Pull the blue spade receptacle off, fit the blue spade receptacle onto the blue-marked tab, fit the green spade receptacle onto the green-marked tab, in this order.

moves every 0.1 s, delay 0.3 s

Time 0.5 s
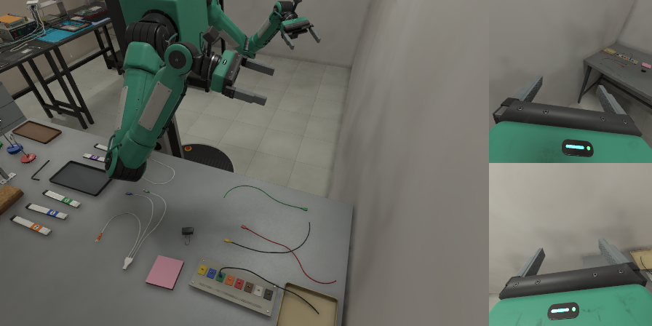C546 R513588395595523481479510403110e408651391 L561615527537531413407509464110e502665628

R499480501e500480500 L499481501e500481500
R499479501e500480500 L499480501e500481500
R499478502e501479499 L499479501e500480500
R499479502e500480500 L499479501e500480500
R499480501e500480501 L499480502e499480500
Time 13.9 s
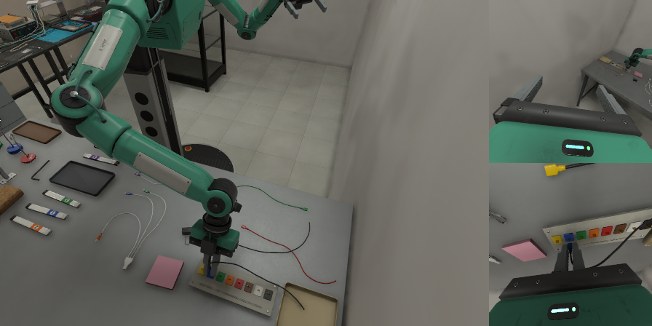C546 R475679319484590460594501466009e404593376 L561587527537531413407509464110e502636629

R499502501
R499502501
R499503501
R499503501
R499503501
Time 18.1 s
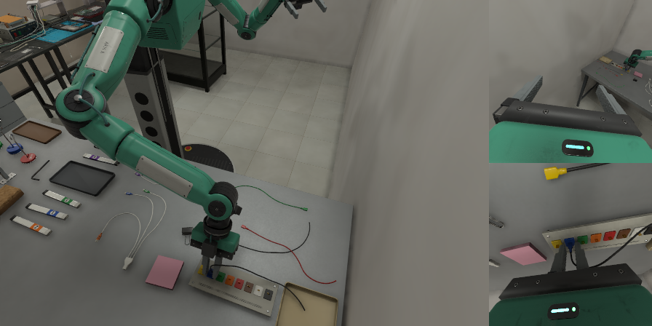C546 R475682320484590460594502466018e405595377 L561587527537531413407509464110e502636629

R506486515502504496500e496495499
R508486517502505495500e496498500
R511489518503506493503e498499500
R516492517505508491500
R519494517505510490500
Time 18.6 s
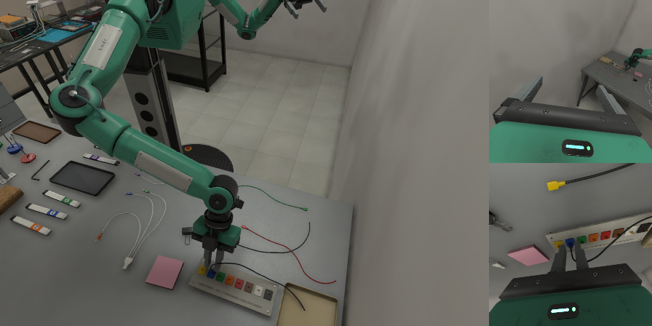C546 R476678324486591462593498462018e404592376 L561587527537531413407509464110e502636629

R522495519505511489500
R523495519506511488500
R524495519506511487500
R523496520506512487500
R523496520506512487500
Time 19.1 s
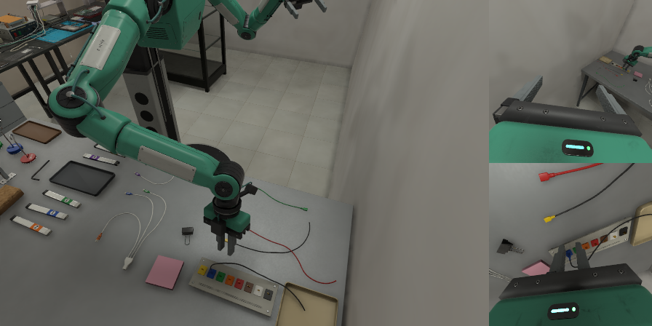C546 R486675333496596471584487447021e403594377 L561587527537531413407509464110e502636628

R524496520506512487500
R524495519506512487500e503521508
R524496519506511487500
R524496519506511487500
R524495519506512487500
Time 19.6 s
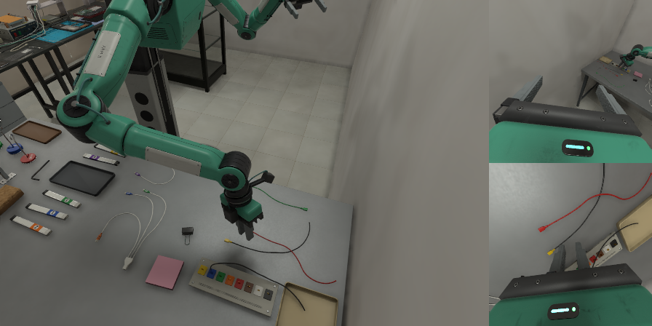C546 R501673345516597482562476426021e404604380 L561587527537531413407509464110e502636628

R523495519506512488500
R523495519506511488503
R524496519506511487500
R524496520506512487500e506526516
R524495520506512487500
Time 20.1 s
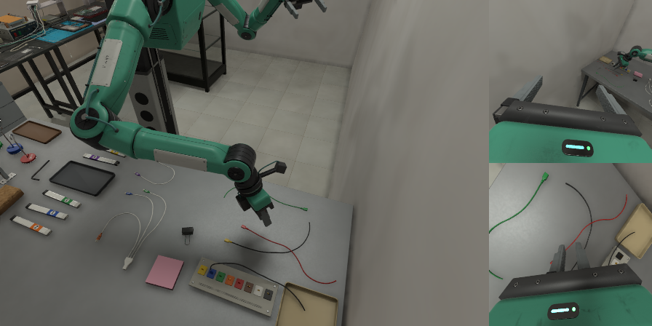C546 R515671355536593487537474411021e405614385 L561587527537531413407509464110e502636628

R523495519505512487500
R524495519505512487500
R524496519506511487500
R523496519506511488500
R521497518505511488500
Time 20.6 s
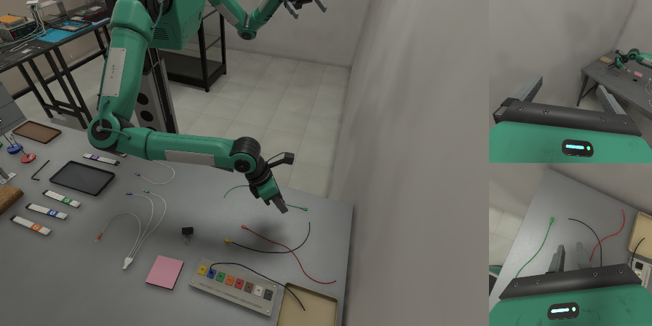C546 R527670364553584487513478403024e407625392 L561587527537531413407509464110e502636628

R516501514505510489500
R511506511505510490500
R507514506505510489500
R502520503504510489500
R499518501503507492500
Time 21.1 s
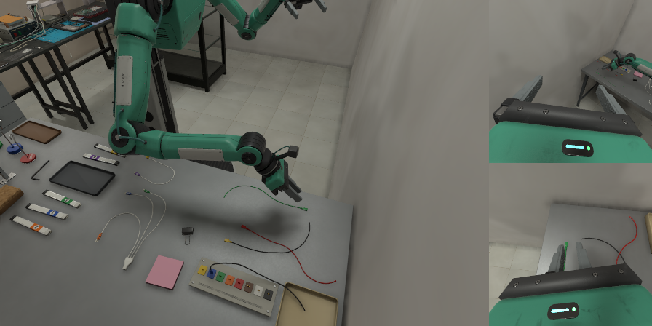C546 R540669374568571483486490402024e413640407 L561587527537531413407509464110e502636628

R499511501502505495500
hold
R499501501500501499500
hold
hold
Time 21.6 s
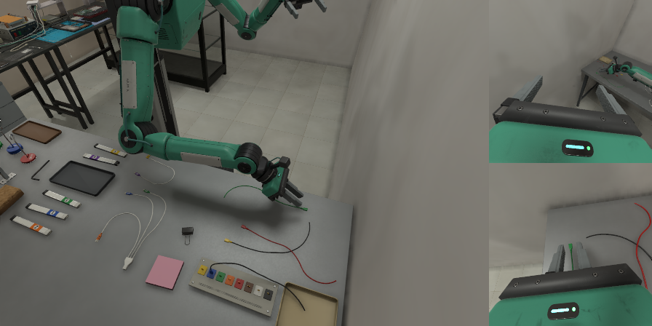C546 R541677375575562477472499404024e412647417 L561587527537531413407509464110e502636628

hold
hold
hold
R500499500
hold
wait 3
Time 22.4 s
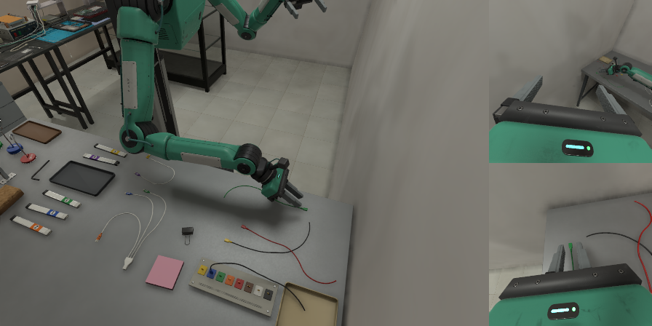C546 R541678375575562477471500404024e412648418 L561587527537531413407509464110e502636628

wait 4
R500500501
R501502501
R502505500
R504508500500500500497
R505510501
R505511501500500499497
R503509500
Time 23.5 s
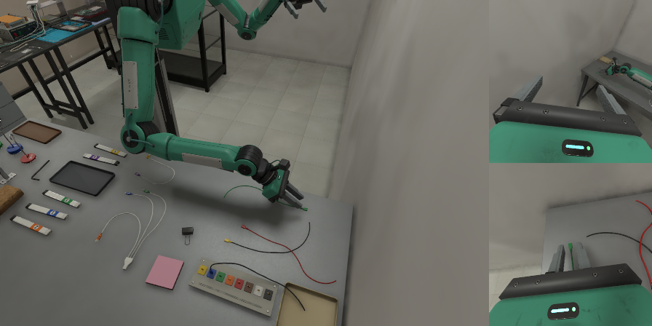C546 R542680375575562477471500404024e413648418 L561587527537531413407509464110e502636628

R502506500
R501505500
R501503501500500500496
R501502501
hold
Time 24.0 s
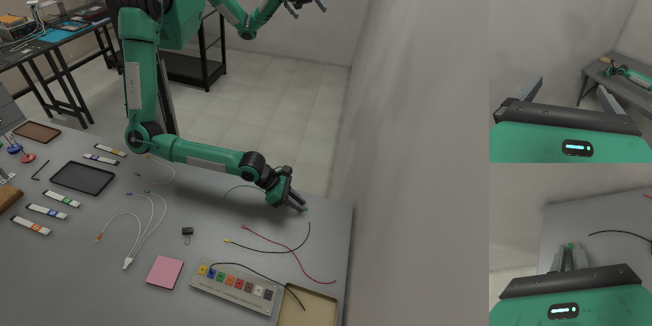C546 R545685375576561477471500404019e416649419 L561587527537531413407509464110e502636628

hold
R501503501500500500485
hold
hold
hold
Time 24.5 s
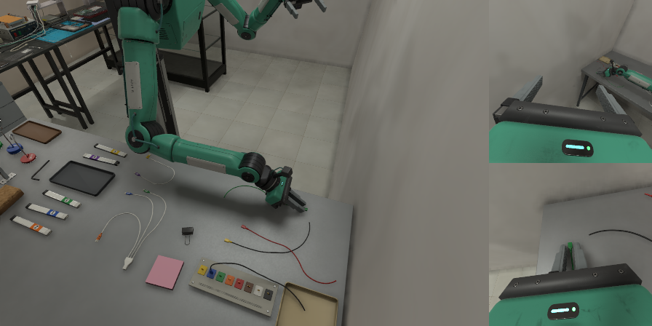C546 R545686375576561477471500404015e416649419 L561587527537531413407509464110e502636628

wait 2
R500499500500499502500
R500495500500498503500
R500486500498496505500
R499476501497495506500
R496472500496494508500
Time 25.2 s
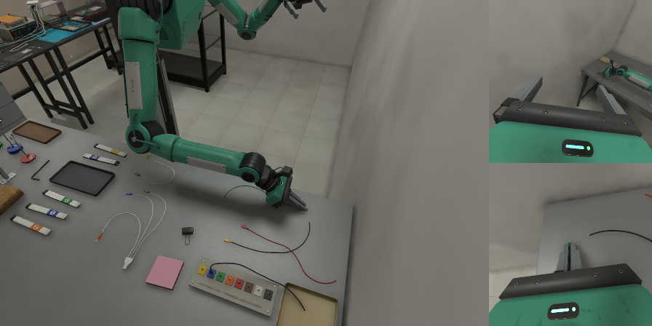C546 R545686375575562477471499404003e416649419 L561587528537531413407509464110e502636628

R494474497495492510500
R490480493495491512500
R484487489494490512500
R479493486494489513500e495477476
R476496483494489514500
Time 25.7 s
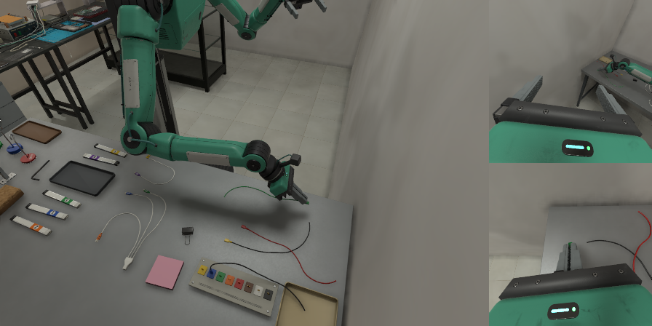C546 R544674373567571481484489402003e417639406 L561587527537531413407509464110e502636628

R475498482493489514500
R474499482493489514500
R474499482493490514500
R474498482493490515500
R474499482493489515500
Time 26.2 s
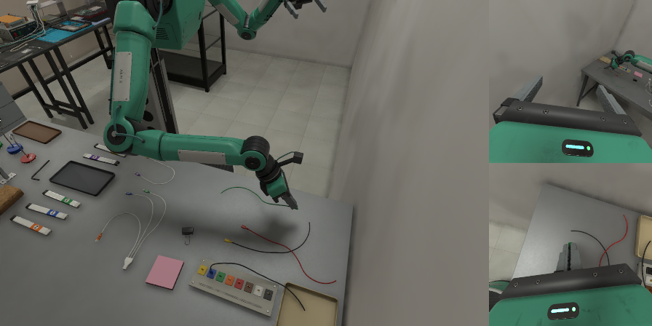C546 R533672365553583483507476403003e413628395 L561587527537531413407509464110e502636628

R474498482493489514500
R474498482493489514500
R474498482493489514500e500484491
R474499483493489515500
R474499483493489515500
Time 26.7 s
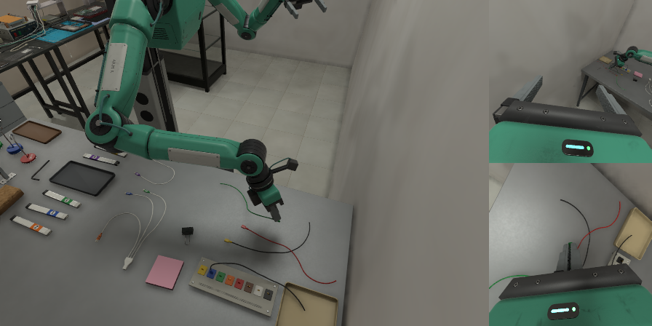C546 R519672354532593480534469411003e410615385 L561587527537531413407509464110e502636628

R474498482493490514500
R474498482493490514500
R474498482493489514500
R475498482493489514500
R474498482493489514500
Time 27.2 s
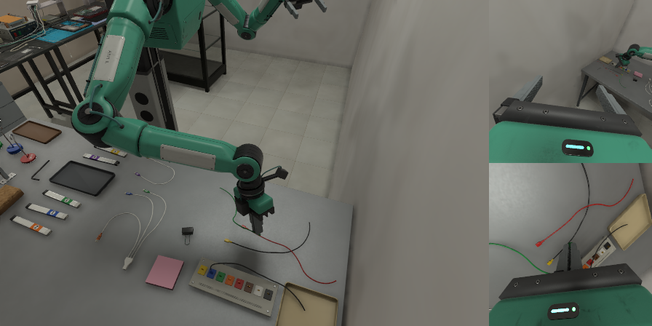C546 R505672344511595472560471425003e409605380 L561587527537531413407509464110e502636628

R474498482493489514500
R476500482493490514500
R479501483493490514500
R483504483494490513500
R487506483494491512500
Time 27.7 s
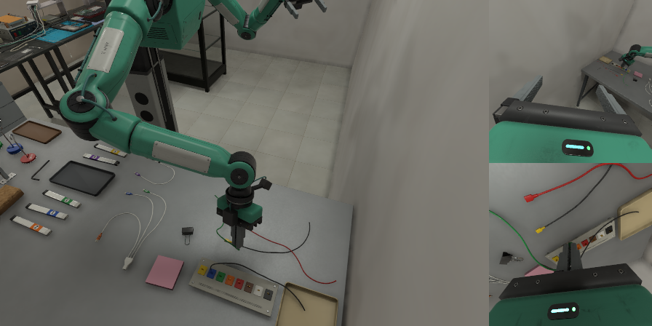C546 R491671333493591460581481444003e407596377 L561587527537531413407509464110e502636629

R491508486494492510500
R494507488495494508500
R495504492497496506500
R497502496498497504500
R498501499
